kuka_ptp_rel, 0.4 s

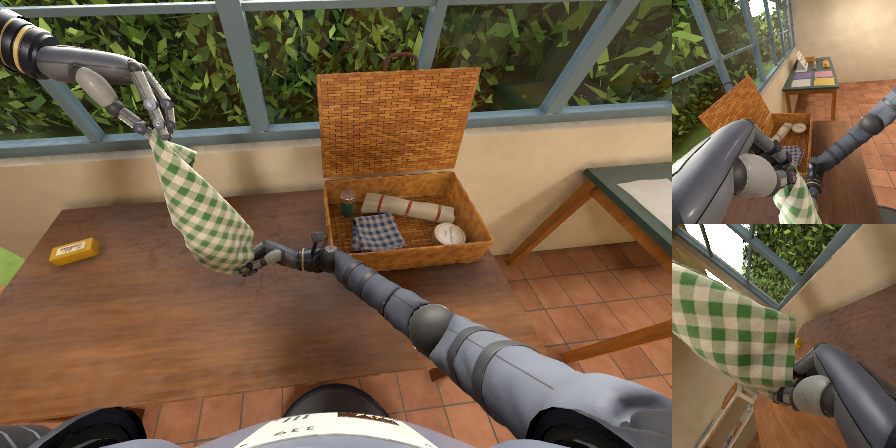R joints 32 -5 -55 46 132 -51 -24, 430 231 194, -62 78 3, 78 62 0, 0, tips 16 46 125, 22 55 127, 3 47 125, -12 47 122, -28 49 109. L joints 91 68 -68 90 137 -83 -19, 467 267 548, -32 -41 -85, -55 81 -18, 0, tips 15 -40 126, 22 -53 126, 4 -53 127, -12 -47 122, -28 -49 109. Torso joints 860. Base. Head 0 52. Camera 125 0 764, 62 0 -79, 0 -100 0

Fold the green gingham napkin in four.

R: PTP_REL {A1 0.67, A2 9.12, A3 -5.31, A4 12.57, A5 -0.92, A6 6.76, A7 5.14}
L: PTP_REL {A1 -1.98, A2 2.16, A3 -0.47, A4 0.62, A5 0.69, A6 1.55, A7 -0.90}
